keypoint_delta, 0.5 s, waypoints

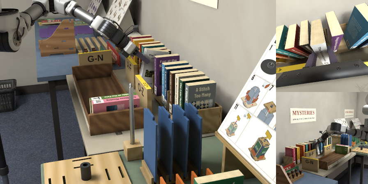R 22 472 1588, 71 67 20, 27 0 -96, 34. Base. Camera 630, -1 37 93, 100 2 0

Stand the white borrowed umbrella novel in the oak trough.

R465407479404567463399567481 B500500500
